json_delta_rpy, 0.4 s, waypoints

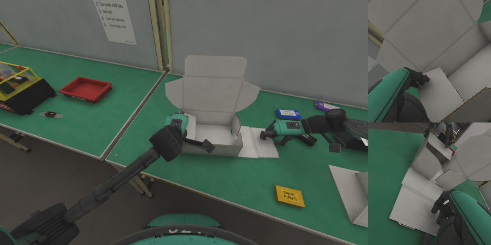R 437 -370 1, 6 19 -98, 24 95 20, 26, tips 16 19 107, 17 75 108, 6 44 74, -10 40 66, -21 39 59. L 429 8 82, 26 -2 -97, -95 16 -26, 96, tips 15 9 123, 21 -104 125, 4 -107 125, -12 -105 122, -28 -104 102. Base. Head 0 46. Camera 114 1 529, 63 0 -77, 0 -100 0

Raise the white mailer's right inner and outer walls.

{"right": {"position": {"x": 3.9, "y": 8.0, "z": -4.3}, "rotation": {"roll": 0.5, "pitch": 0.2, "yaw": 0.1}, "grip": 0.29, "thumb": {"thumb_x": -1.1, "thumb_y": -2.7, "thumb_z": 1.8}, "index": {"index_x": 0.1, "index_y": -0.8, "index_z": -0.1}, "middle": {"middle_x": -0.3, "middle_y": 0.1, "middle_z": 0.0}, "ring": {"ring_x": 0.0, "ring_y": 0.0, "ring_z": 0.1}, "little": {"little_x": 0.3, "little_y": 0.3, "little_z": -0.2}}, "left": {"position": {"x": -2.2, "y": 0.7, "z": -16.7}, "rotation": {"roll": -0.1, "pitch": 3.8, "yaw": 0.1}, "grip": 0.88, "thumb": {"thumb_x": -0.9, "thumb_y": -2.6, "thumb_z": -0.3}, "index": {"index_x": 0.0, "index_y": -1.6, "index_z": -0.2}, "middle": {"middle_x": -1.0, "middle_y": 7.0, "middle_z": 1.0}, "ring": {"ring_x": 2.0, "ring_y": 24.0, "ring_z": 3.0}, "little": {"little_x": 0.6, "little_y": -0.3, "little_z": -0.5}}, "head": {"pan": 0.1, "tilt": 0.0}}
